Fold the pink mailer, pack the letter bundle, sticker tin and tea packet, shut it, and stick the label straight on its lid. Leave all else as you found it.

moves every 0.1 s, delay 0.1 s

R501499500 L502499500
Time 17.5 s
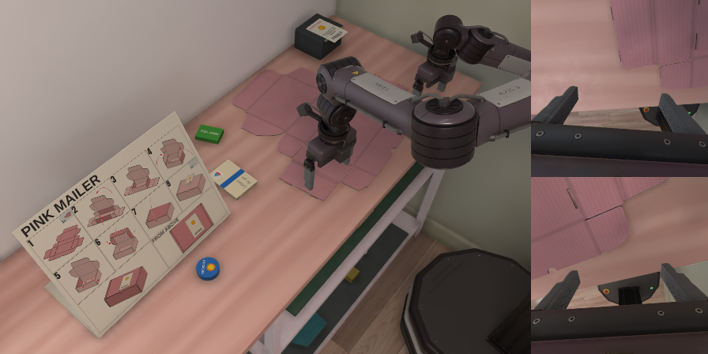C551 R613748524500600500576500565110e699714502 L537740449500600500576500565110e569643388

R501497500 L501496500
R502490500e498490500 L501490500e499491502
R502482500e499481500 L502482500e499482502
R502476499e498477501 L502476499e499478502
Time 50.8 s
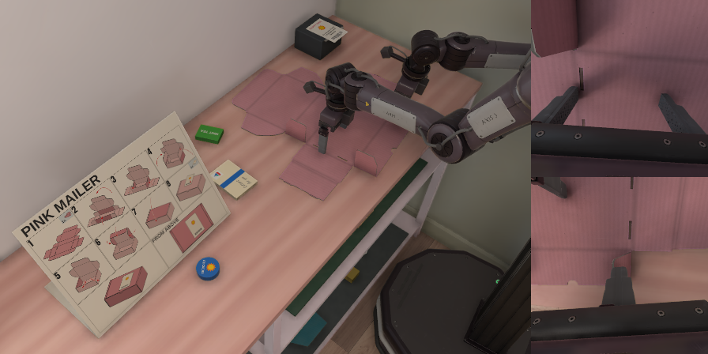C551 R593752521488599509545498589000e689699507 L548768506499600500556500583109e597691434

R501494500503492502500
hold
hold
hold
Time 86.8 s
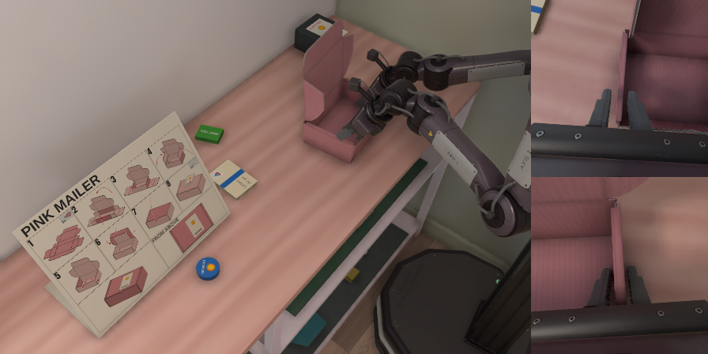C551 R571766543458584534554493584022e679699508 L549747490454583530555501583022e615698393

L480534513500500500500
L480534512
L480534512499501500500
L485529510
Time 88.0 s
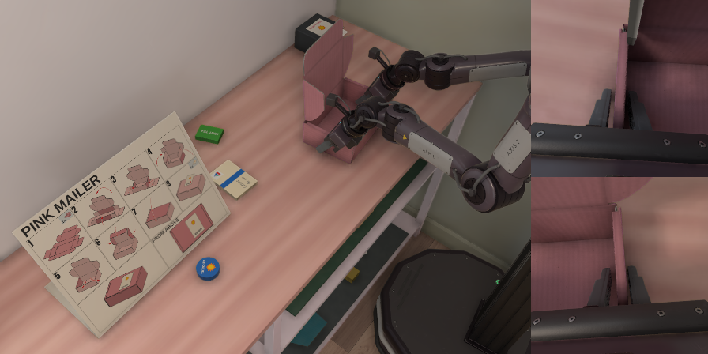C551 R571764543455583534555496583022e679699508 L539766496453584526556506582022e610699409

hold
hold
R497502503499500500500
L496517503502499503497
L496509503503499502496
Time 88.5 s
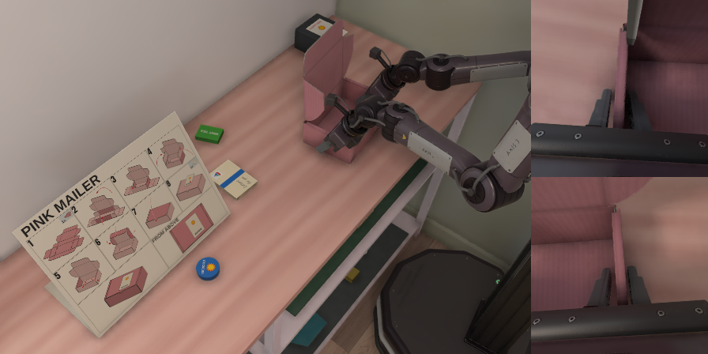C551 R571764543455582534556496583022e680699508 L539766496453585525556506582022e609699409

L496505503505499501500
R499501501 L496503502505499500500
L497504501503499500500
L498504499502499501497
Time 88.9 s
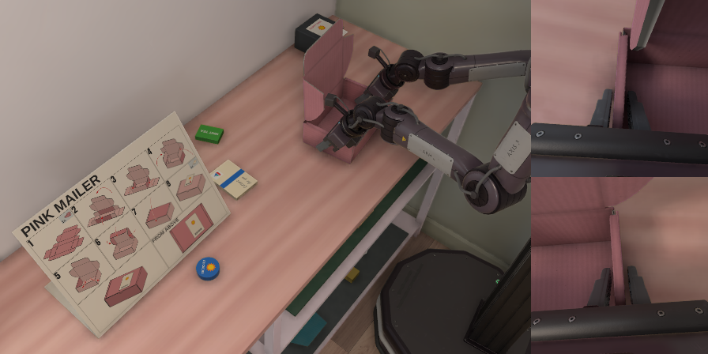C551 R570765544455583534556496583022e680699508 L539765497455584530556501583018e612699408

hold
L499505498501500501497
L500505498501500500500
L500505498502500499497
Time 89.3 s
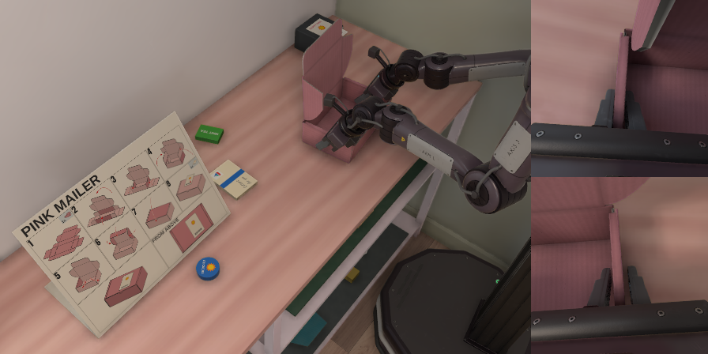C551 R570765544455583534556496583022e680699508 L538765498455584531556500583012e612699408

L500506498502500500500
L500506498500500502500
L500508498498500503500
L500510497497500503500
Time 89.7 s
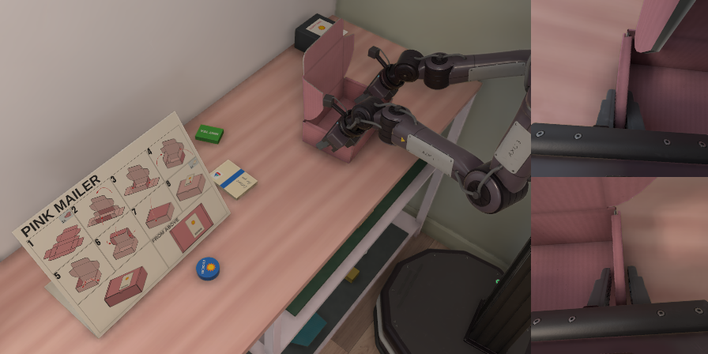C551 R570765544455583534556496583022e680699508 L538765498455584531555499583010e612699408

L500513497497500503500
L500517497497499503500
L500521497496499503500
L500524497496499504500
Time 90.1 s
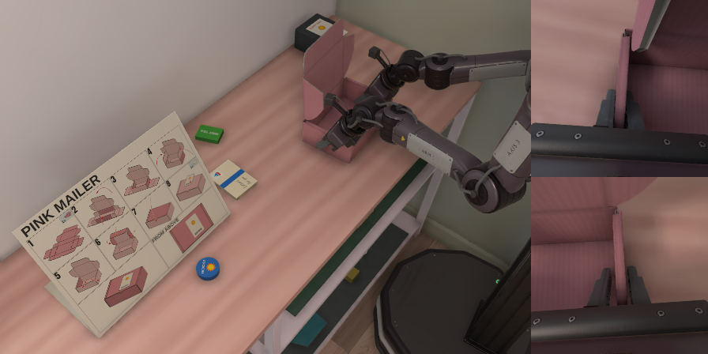C551 R570764543455583534556496583022e680699507 L538765498454584530557502582011e611699408

L500525497496498503500
L500525497496498503496
L500525497496498503508
hold
hold
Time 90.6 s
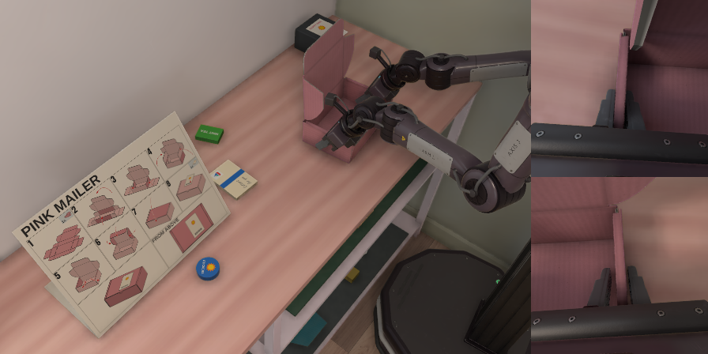C551 R571764543455582534556496583022e680699507 L538765498453583530557503582011e610699409

hold
L501523498
hold
hold
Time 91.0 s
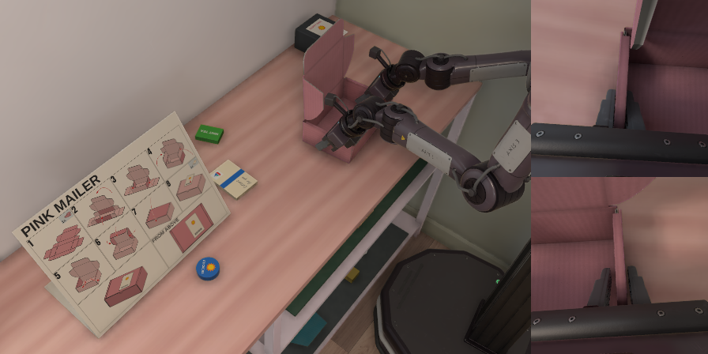C551 R571764543455583534556496583022e680699507 L538766497453584528557504582011e610699409

L501517498498498502513
L501511498499498501500
L500503499501498502500
L500498500503498503500
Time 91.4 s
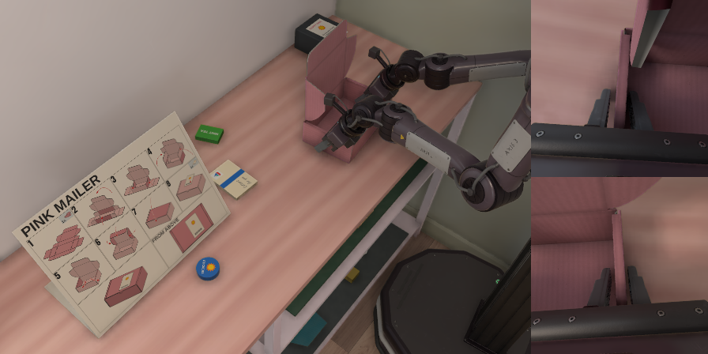C551 R570765544455583534556496583022e680699508 L538766497455585527557504582024e610699409

L500497500
hold
hold
hold
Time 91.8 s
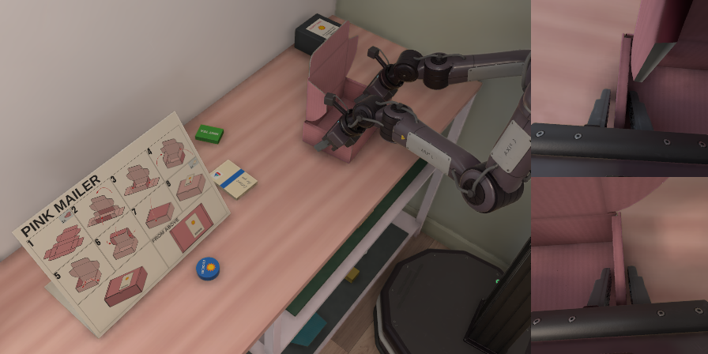C551 R570765544455583534556496583022e680699508 L538765497453584528556503583024e611699408

R501474499 L515479490501500500540
R502450499 L528457482502501500540
R512449495499500499500 L532448478502501500540e510496462
R525460492497500497500 L528453478502501500540
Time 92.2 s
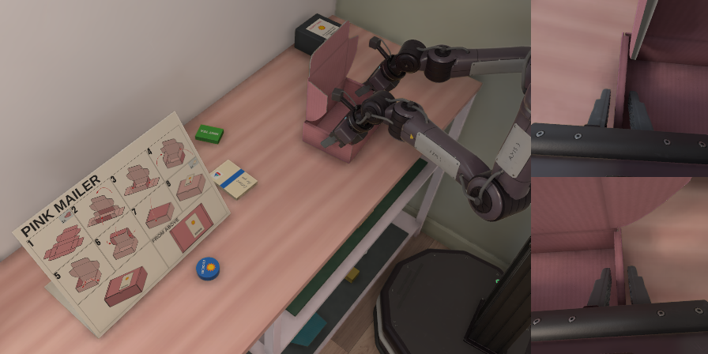C551 R570754544455583534556496583022e683699509 L543756494453583530556502583024e615699400

R539475489495500495500 L501472481501501499540
R551487488494500493500 L471492484499502498540
R556492487493500492500 L452505486498503498540
R553493487493500493500 L445511486499504499535
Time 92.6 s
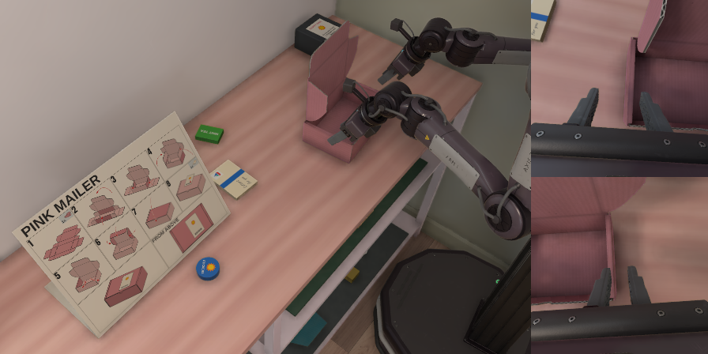C551 R586741539461588528555498583022e695698508 L544744485455584532558500582063e618698393

R533496491 L444513484499504499500
R512499496499501498500 L444513484499503498500
L442514485499503498500
L441514485498504498500
